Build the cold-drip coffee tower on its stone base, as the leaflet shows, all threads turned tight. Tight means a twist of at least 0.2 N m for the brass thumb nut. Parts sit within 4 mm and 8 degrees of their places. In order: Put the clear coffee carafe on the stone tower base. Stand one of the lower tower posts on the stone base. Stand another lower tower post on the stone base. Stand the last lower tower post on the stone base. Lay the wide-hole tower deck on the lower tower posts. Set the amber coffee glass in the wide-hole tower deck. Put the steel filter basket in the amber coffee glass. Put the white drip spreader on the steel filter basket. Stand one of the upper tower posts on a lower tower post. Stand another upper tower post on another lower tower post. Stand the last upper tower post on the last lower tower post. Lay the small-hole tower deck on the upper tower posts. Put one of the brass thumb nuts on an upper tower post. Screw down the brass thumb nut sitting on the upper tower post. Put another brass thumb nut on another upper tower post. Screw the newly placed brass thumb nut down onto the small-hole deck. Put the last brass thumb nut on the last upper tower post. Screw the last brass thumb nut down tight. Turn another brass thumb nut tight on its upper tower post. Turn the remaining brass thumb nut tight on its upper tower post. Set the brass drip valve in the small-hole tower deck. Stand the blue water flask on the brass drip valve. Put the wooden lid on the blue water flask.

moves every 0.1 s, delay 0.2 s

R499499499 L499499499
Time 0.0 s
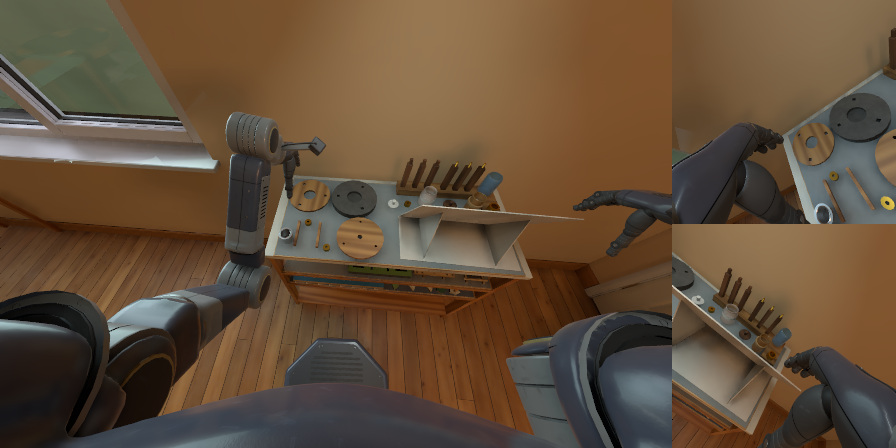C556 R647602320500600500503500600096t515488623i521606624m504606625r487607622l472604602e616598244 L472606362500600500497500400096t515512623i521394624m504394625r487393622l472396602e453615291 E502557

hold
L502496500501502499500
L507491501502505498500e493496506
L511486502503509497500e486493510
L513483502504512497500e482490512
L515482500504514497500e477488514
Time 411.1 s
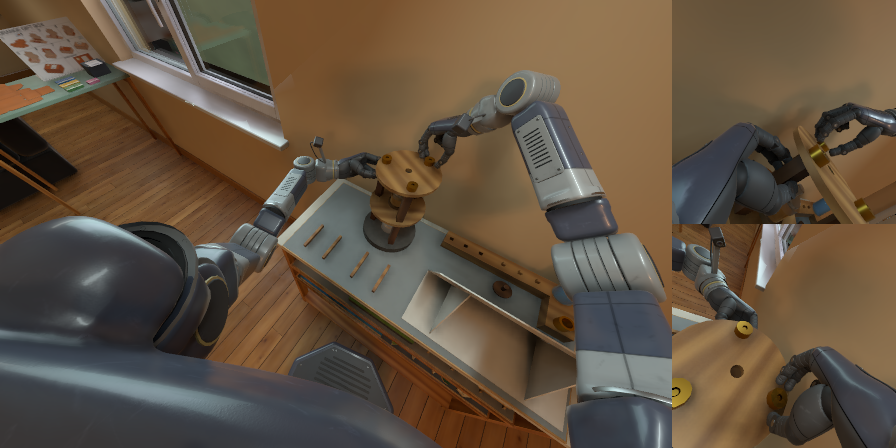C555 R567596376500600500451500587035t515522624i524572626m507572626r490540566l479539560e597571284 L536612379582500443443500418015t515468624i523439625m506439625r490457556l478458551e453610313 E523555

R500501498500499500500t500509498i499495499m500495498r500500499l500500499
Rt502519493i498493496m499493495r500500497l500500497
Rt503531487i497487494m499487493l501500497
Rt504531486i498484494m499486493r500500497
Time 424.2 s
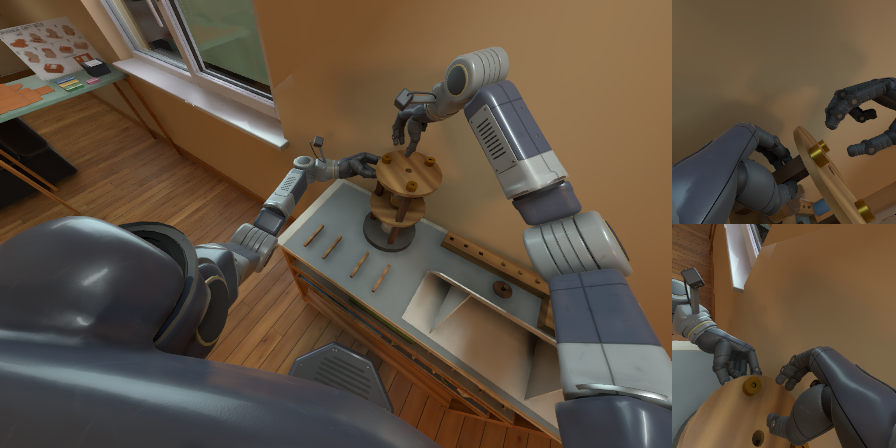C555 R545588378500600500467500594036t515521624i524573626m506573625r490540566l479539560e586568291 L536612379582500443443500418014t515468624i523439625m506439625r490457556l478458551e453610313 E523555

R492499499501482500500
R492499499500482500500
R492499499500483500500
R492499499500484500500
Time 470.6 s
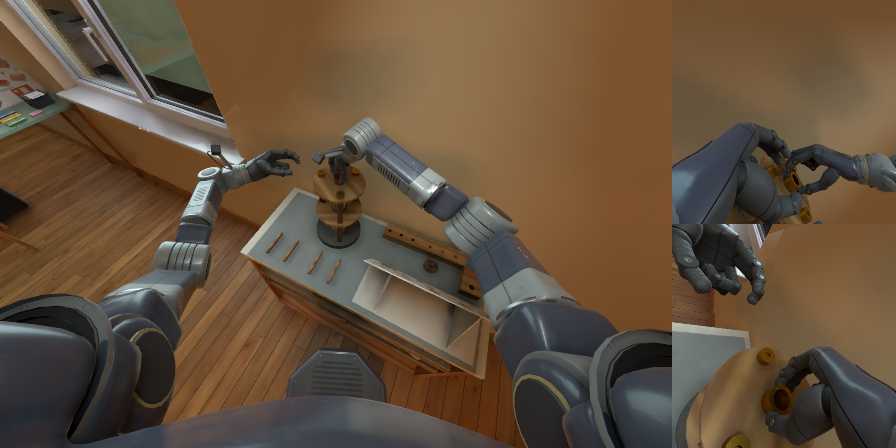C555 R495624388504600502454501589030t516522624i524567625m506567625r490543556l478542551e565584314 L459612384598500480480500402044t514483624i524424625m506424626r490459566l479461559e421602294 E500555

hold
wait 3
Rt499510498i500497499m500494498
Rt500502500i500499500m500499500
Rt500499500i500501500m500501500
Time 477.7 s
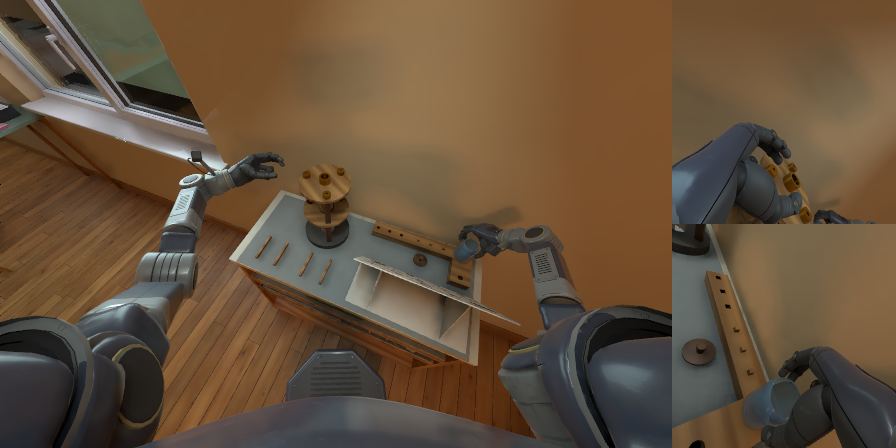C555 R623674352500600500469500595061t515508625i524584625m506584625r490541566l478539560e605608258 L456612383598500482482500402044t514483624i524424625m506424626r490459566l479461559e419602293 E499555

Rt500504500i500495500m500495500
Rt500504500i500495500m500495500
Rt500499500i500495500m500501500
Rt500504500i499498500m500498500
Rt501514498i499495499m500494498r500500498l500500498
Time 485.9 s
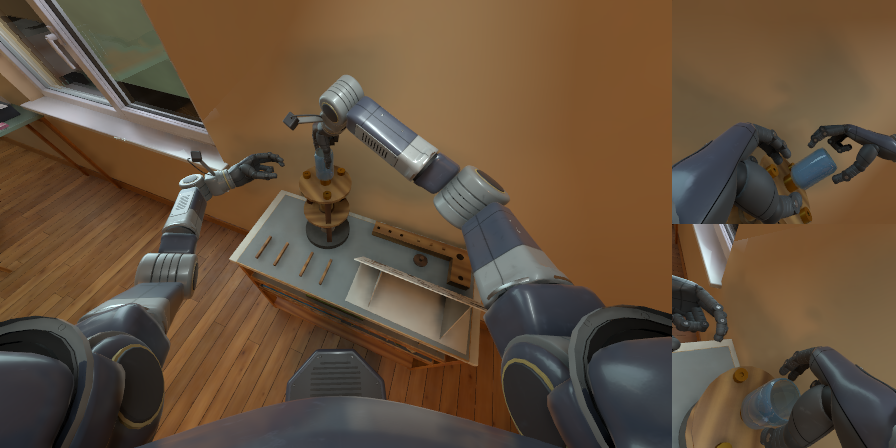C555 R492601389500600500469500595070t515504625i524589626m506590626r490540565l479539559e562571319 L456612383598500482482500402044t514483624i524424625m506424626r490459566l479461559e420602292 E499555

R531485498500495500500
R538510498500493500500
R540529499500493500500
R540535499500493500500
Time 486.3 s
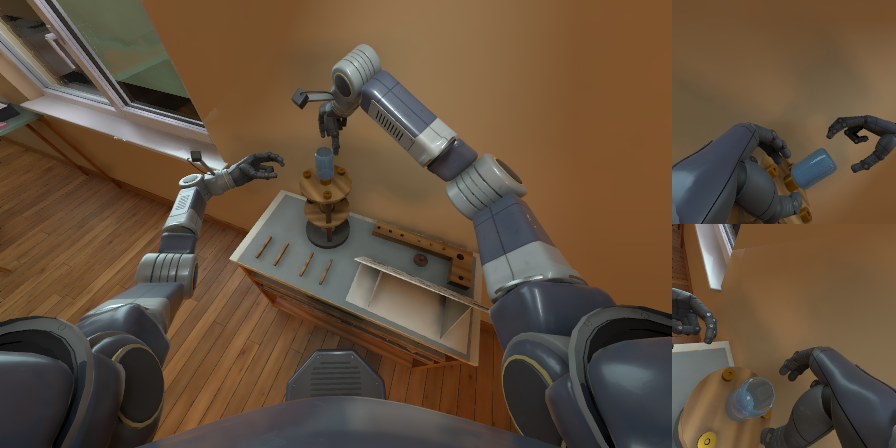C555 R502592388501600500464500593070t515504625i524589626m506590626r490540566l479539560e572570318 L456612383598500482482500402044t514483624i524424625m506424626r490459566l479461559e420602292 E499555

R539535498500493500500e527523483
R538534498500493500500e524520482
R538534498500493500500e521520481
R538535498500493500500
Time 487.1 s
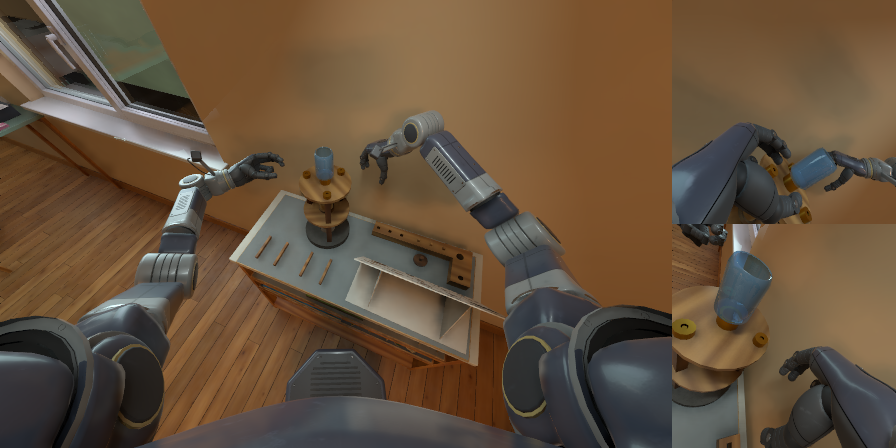C555 R538626387500600500443500582070t515504625i524589626m506590626r490540566l479539560e591591300 L456612383598500482482500402044t514483624i524424625m506424626r490459566l479461559e420602292 E499555

R533535484500493500500
R532536481500493500500e509515478
R531536479500493500500
R530535476500493500500
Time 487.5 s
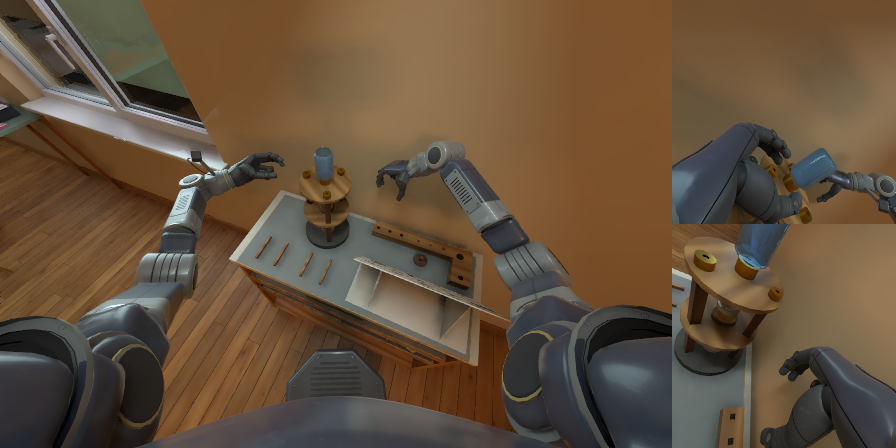C555 R551640382500600500436500576070t515504625i524589626m506590626r490540566l479539560e596599290 L456612383598500482482500402044t514483624i524424625m506424626r490459566l479461559e420602292 E499555

R528534474500492500500
R527534473500492500500
R527534473500493500500
R527534473500493499500
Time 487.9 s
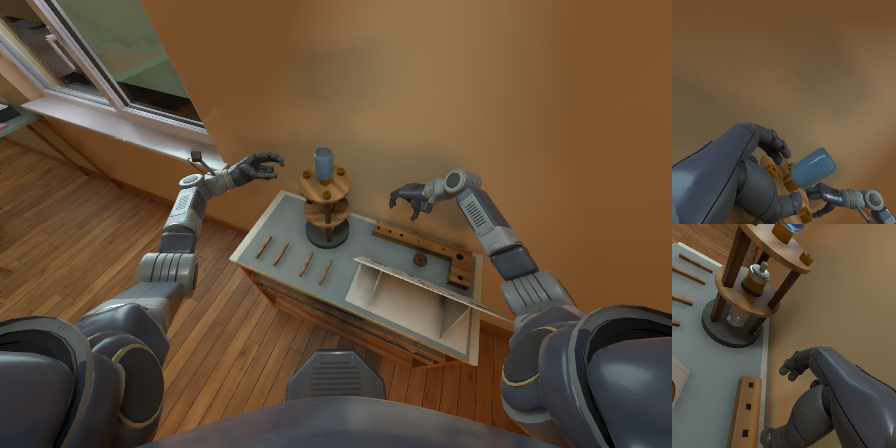C555 R564656372500600501427499569070t515504625i524589626m506590626r490540566l479539560e598606279 L456612383598500482482500402044t514483624i524424625m506424626r490459566l479461559e420602293 E499555

R527534473499493499500e502506485
R527534473499493500500e502504488
R527533474500493500500
R524531476500494500500
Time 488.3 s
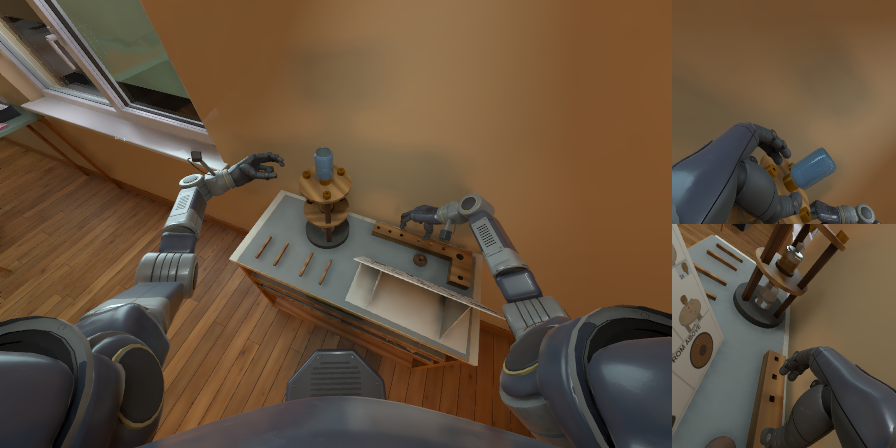C555 R576672361500600500420500561070t515504625i524589626m506590626r490540566l479539560e598610271 L456612383598500482482500402044t514483624i524424625m506424626r490459566l479461559e420602293 E499555

R518526482500495500500
R510521489
R504513495500499499500
R500505498
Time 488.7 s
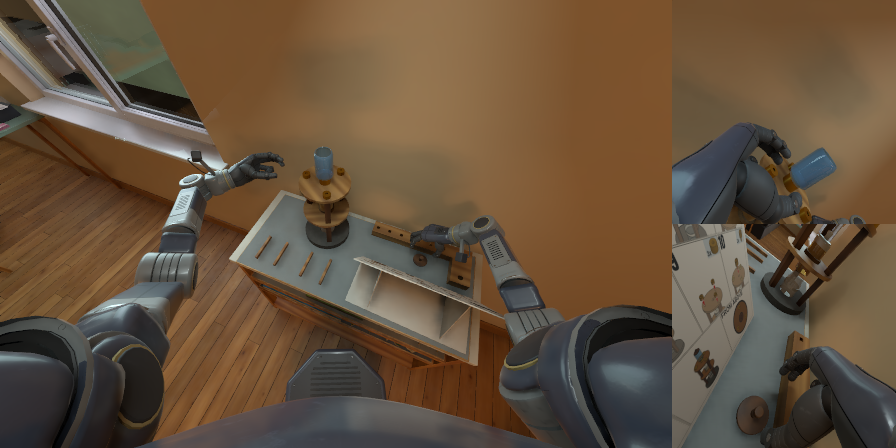C555 R586685352499600500416499554070t515504625i524589626m506590626r490540566l479539560e597612269 L456612383598500482482500402044t514483624i524424625m506424626r490459566l479461559e419602293 E499555

hold
hold
hold
hold
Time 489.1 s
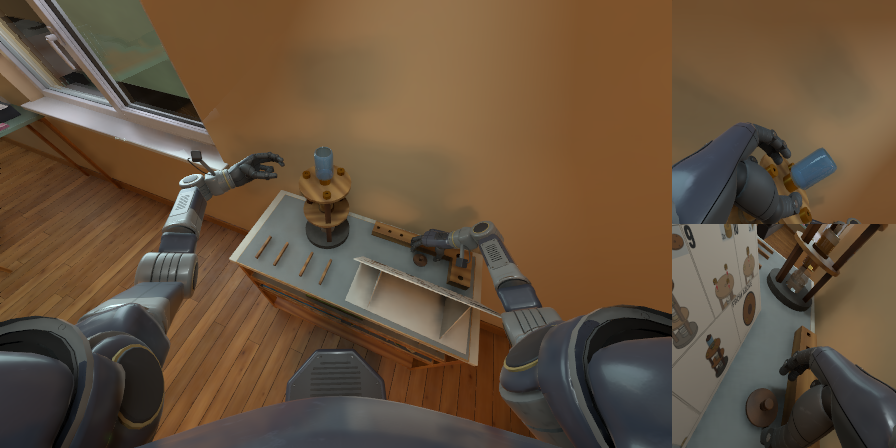C555 R586687351500600500415500553070t515504625i524589626m506590626r490540566l479539560e596612269 L456612383598500482482500402044t514483624i524424625m506424626r490459566l479461559e420602293 E499555

hold
R499499500
hold
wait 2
R500509498t500508500i500492500m500492500
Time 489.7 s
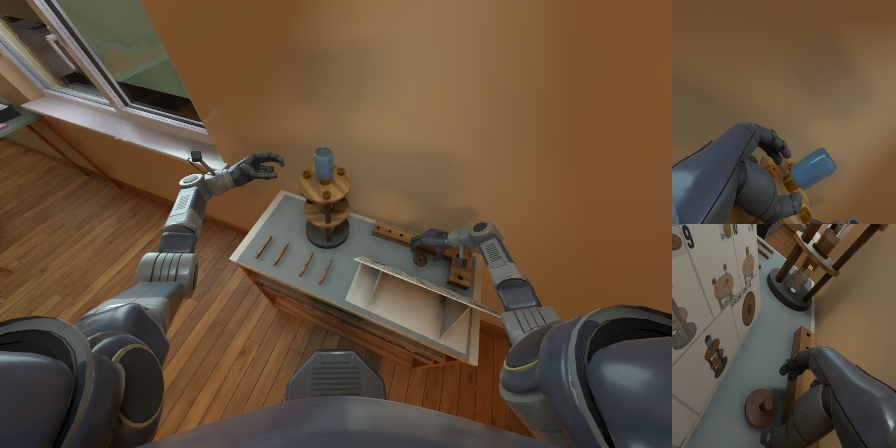C555 R586687352500600500416500553070t515504625i524589626m506590626r490540566l479539560e596612269 L456612383598500482482500402044t514483624i524424625m506424626r490459566l479461559e420602293 E499555

R501519498t500512500i500489500m500488500
R500521499t500511500i500489500m500488500
R500517500t500510500i500488500m500488500
R500510499t500510500i500488500m500488500
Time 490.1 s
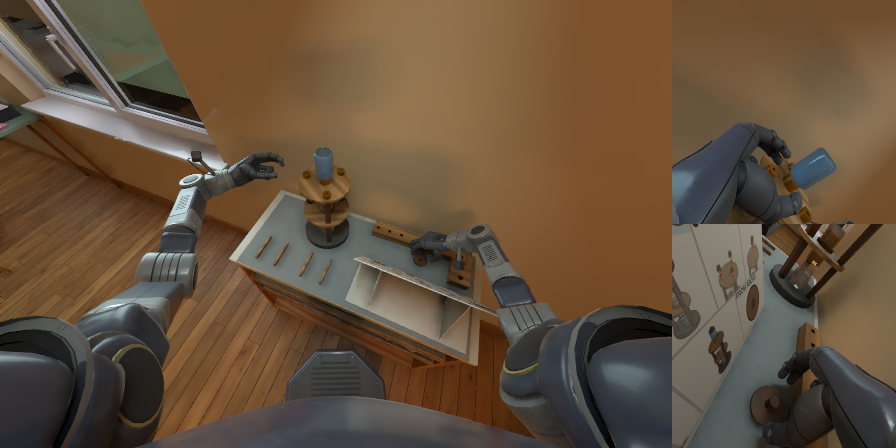C555 R586695352500600500415500553047t515515625i524578626m506578626r490540566l479539560e594612272 L456612383598500482482500402044t514483624i524424625m506424626r490459566l479461559e420602293 E499555

Rt500509500i500494500m500494500
Rt500499500
Rt500505499i499495499m500496499r500500499l500500499
Rt500503500i500494500m500495500r499500500l500501500
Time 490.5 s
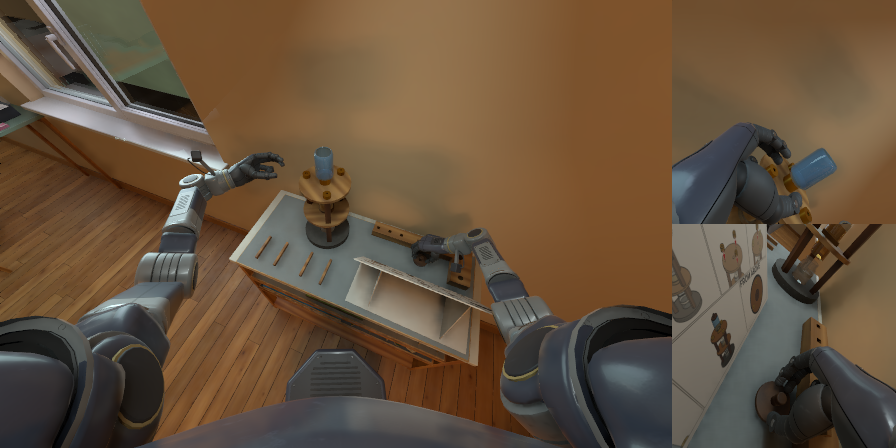C555 R586697352500600500416500553031t515523625i524570626m506570626r490540566l479539560e593612274 L456612383598500482482500402044t514483624i524424625m506424626r490459566l479461559e420602293 E499555

Rt500512500i500489500m500489500
Rt500511500i500496500m500495500r500500501
Rt500505500i500494500m500494500
Rt500504500
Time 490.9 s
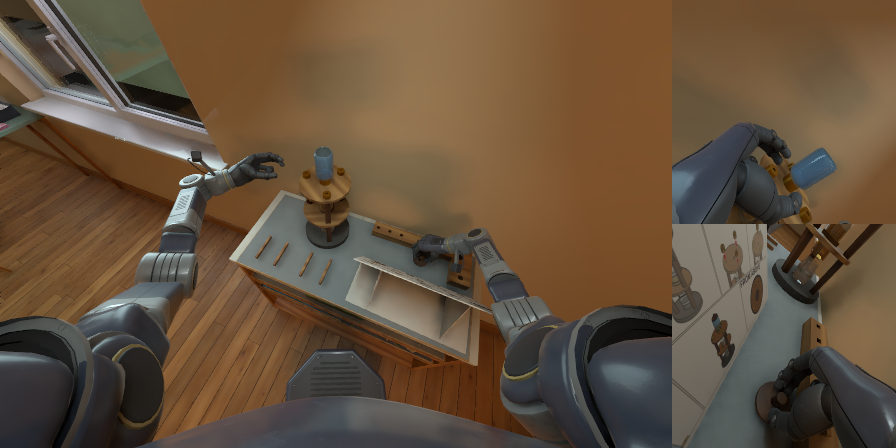C555 R586697352500600500416500553014t515531625i524561626m506561626r490540566l479540560e593612274 L456612383598500482482500402044t514483624i524424625m506424626r490459566l479461559e420602293 E499555

Rt500505498i499495499m500496499r500500499l500500499
Rt501513496i498492498m500493497r500500497l500500497
Rt501512496i499494497m500494497
R499496499t501509497i499494498r500500497
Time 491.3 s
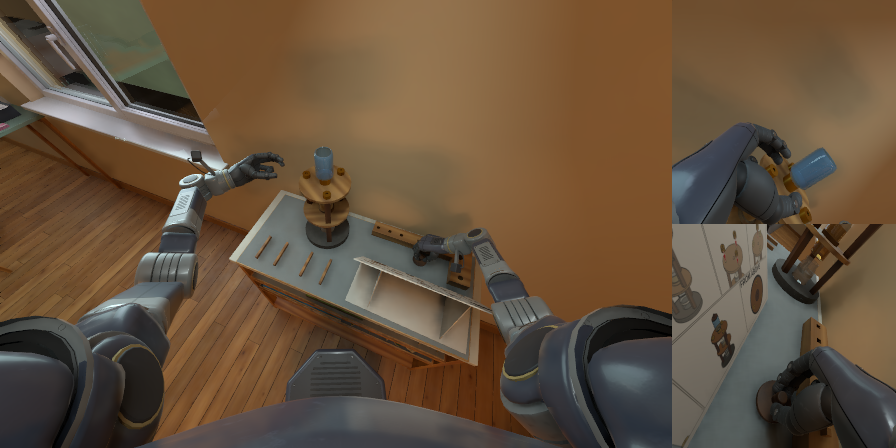C555 R586697352500600500415500553007t515535624i523558626m506558625r490540565l479540559e593612274 L456612383598500482482500402044t514483624i524424625m506424626r490459566l479461559e420602293 E499555

R500484499r500500497l501501498
R500471498t501508498m500497499l501501498e511497488
R499457499r500500497l501501498e514496485
R497449500r500500497l500500498e513495487
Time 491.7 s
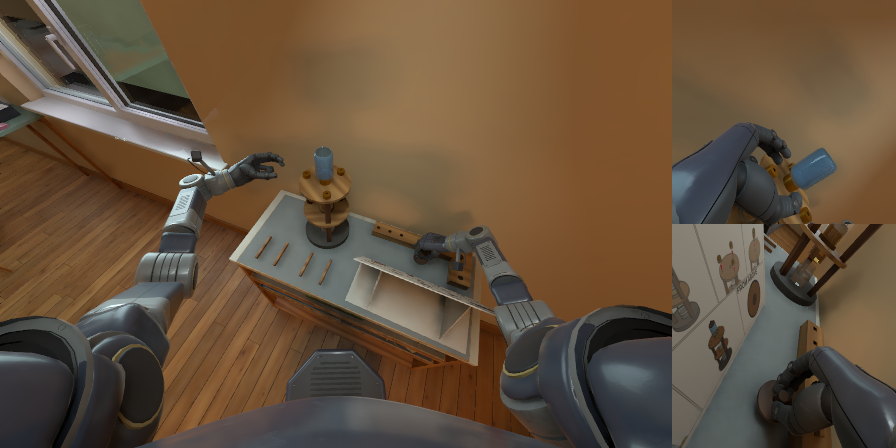C555 R586690351500600500415500553006t515536624i524557625m506557624r490540562l479540556e596612270 L456612383598500482482500402044t514483624i524424625m506424626r490459566l479461559e420602292 E499555

R490447502500501500500t500507498l500500498e511495492
R483449505500503501500i499495499r500501497l500500498e508495497
R475453509500504501500i499496499l500501498e505495503
R468457512500505500500t501506498m500498499e503494509
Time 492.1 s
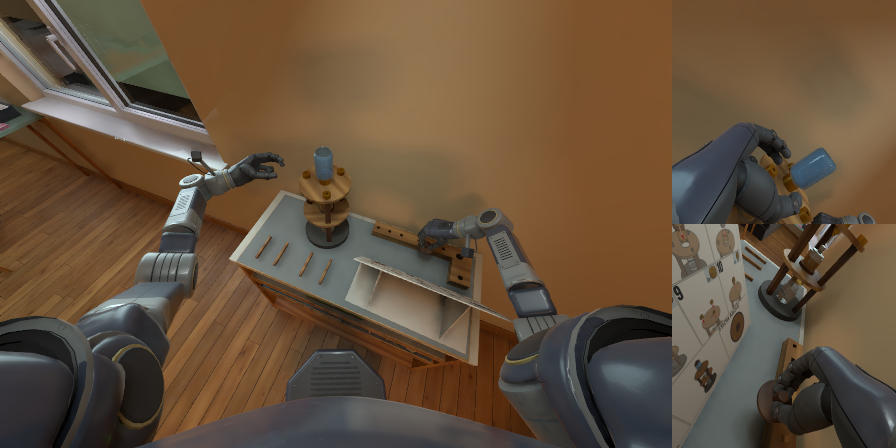C555 R582668353500600500417500555006t515536624i524557625m506557625r490540559l479541553e600610265 L456612383598500482482500402044t514483624i524424625m506424626r490459566l479461559e419602293 E499555

R463461513499506500500t500502499i500498499m500499500r499502499e502493514
R462462513500506500500r499501501l500499501
R463462514500506500500r500500502l500499502
R463463514500506501500t501504499
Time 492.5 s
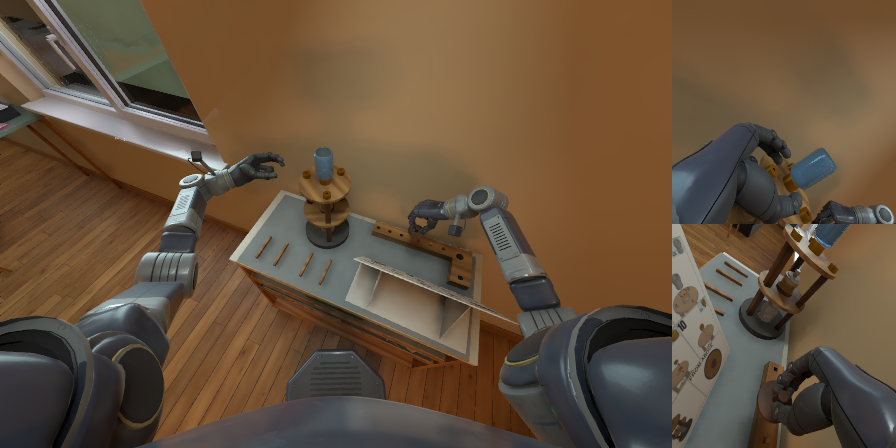C555 R567650359501600500422500562007t515535624i524557625m506557625r490542557l478541552e602608270 L456612383598500482482500402044t514483624i524424625m506424626r490459566l479461559e420602293 E499555

R462463513500506501500t501505499i499497499
R462463513500506500500t501506499m500498499l501500500
R462463514500506500500r500501499l501500499e495481532
R462462514500506500500e494478533
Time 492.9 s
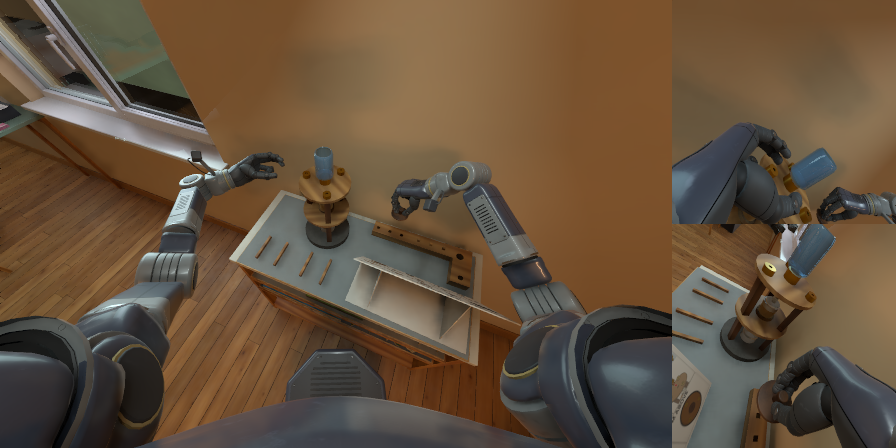C555 R548631366501600500428501570007t515535624i524558625m506557625r490541559l478541554e600603281 L456612383598500482482500402044t514483624i524424625m506424626r490459566l479461559e420602293 E499555

R463462514500507500500t500504499
R463463513501507500500t500503499i500498499
R463463513501506501500m500499499r500500501l500500501
R463463513500506501500m500499500
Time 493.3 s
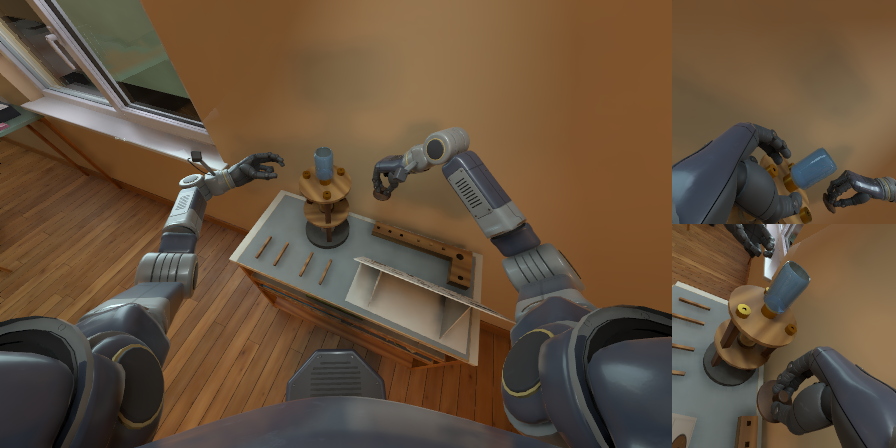C555 R533617372501600500435501576007t515535624i524558625m506557625r490542558l479541553e596593296 L456612383598500482482500402044t514483624i524424625m506424626r490459566l479461559e420602292 E499555

R463463514500506500500r500499502
R463463514500506500500t501504499i499497500l500500501e474468530
R463462513500506500500e472466527
R463462513501506500500r500500499
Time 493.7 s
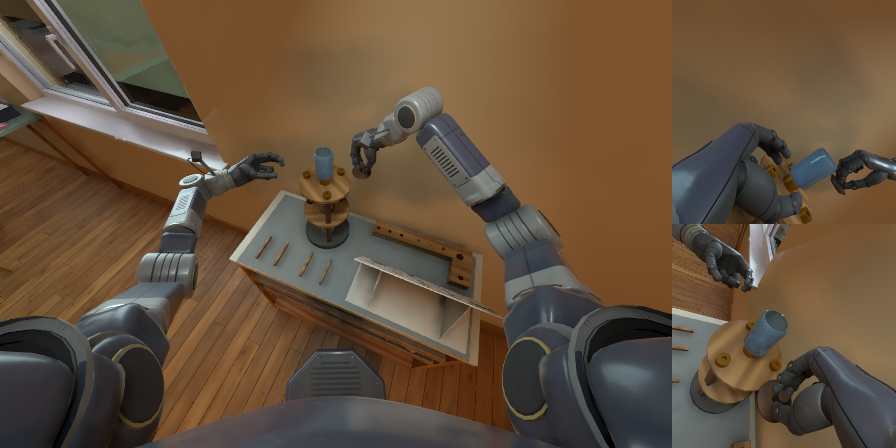C555 R515598379500600499443501582007t515535624i524558626m506557625r490541560l479541554e585580310 L456612383598500482482500402044t514483624i524424625m506424626r490459566l479461559e420602292 E499555

R462463513501506500500t500503499i499498499
R464468513500506500500r499500500
R468488511500505500500t500502499
R475511509501504500500r500500502l501500501
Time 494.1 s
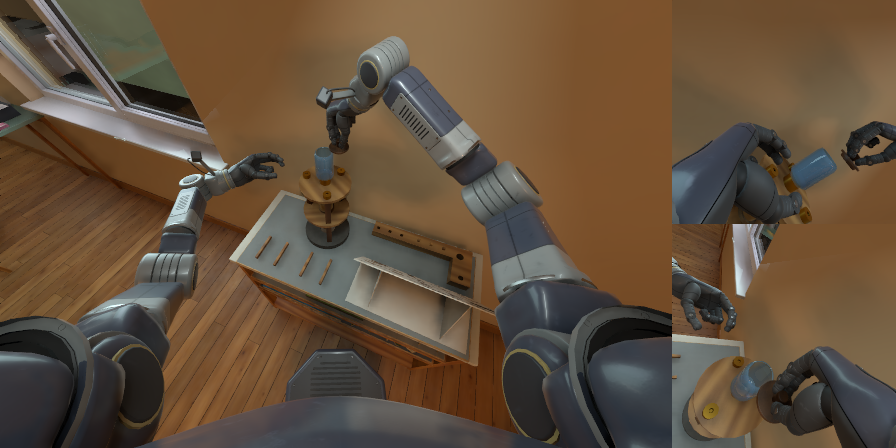C555 R500585385500600499450501587007t515535624i524558626m506557625r490541559l478541554e569566319 L456612383598500482482500402044t514483624i524424625m506424626r490459566l479461559e420602292 E499555

R487521505t500503499r500500501
R498519500501501501500t501505499i500497499
R503511498t501507499i500496499m500498499r500500498l500500499
Rl500500498
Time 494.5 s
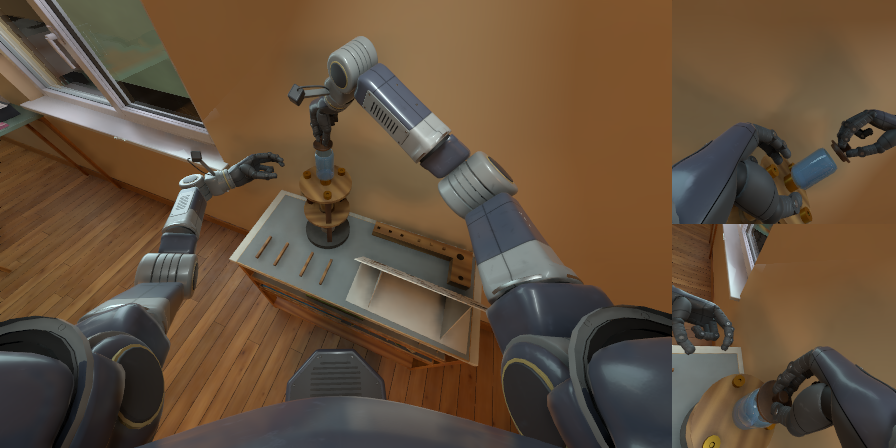C555 R493591388500600500453500588007t515535624i524558625m506557625r490541561l479540555e563568319 L456612383598500482482500402044t514483624i524424625m506424626r490459566l479461559e420602292 E499555

R501500498m499497499r500501497
Rt500504499i499497499m499498499l500501498
Rt500503499i499498499m500499499r500501500l500500499
R501499499t500502499r500500501l500500501
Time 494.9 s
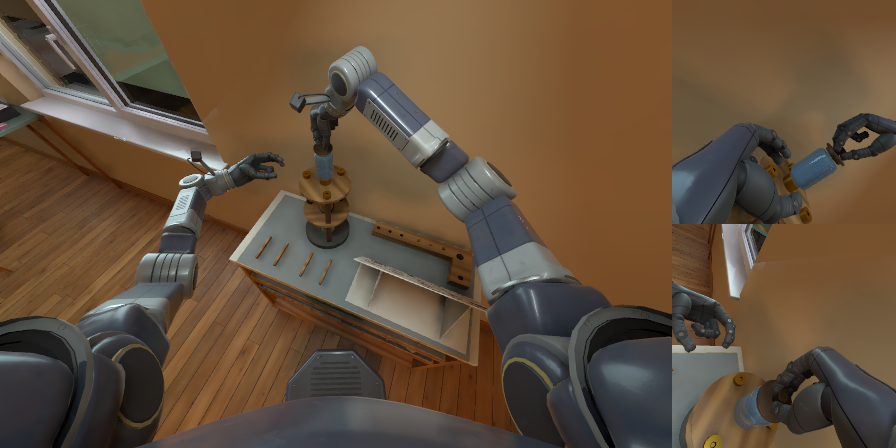C555 R493592388500600500453500588006t515535624i524557626m506557625r490542558l478541553e563569319 L456612383598500482482500402044t514483624i524424625m506424626r490459566l479461559e420602292 E499555

R502499499t500502499r500499502
R503499498t500501499r500499503l501499502
Rt500503499m500499500l501499502e501496501
Rt501505499r500500501
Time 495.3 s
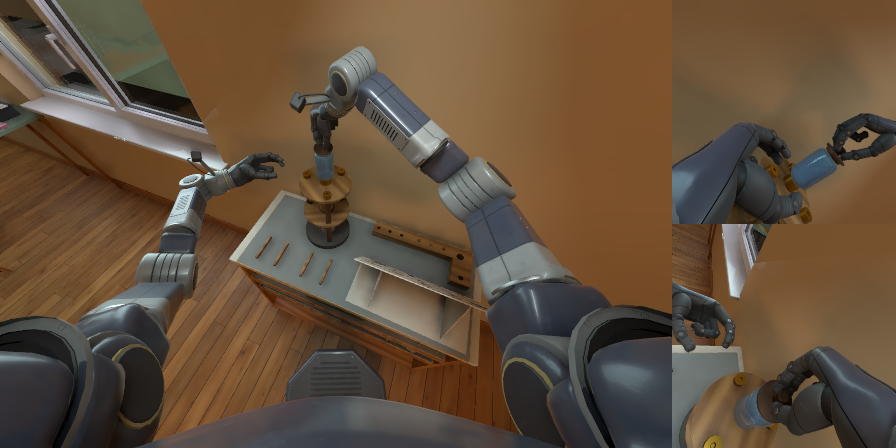C555 R493592388500600500453500588007t515534624i524557625m506557625r490541560l478540554e564569319 L456612383598500482482500402044t514483624i524424625m506424626r490459566l479461559e420602292 E499555

Rt501509498i499496499m500497499r500501498l500501499
Ri499495499l500501498
Rt501507498r500500497
R500501499t500505499i499496499m500498499r500501497l500501498
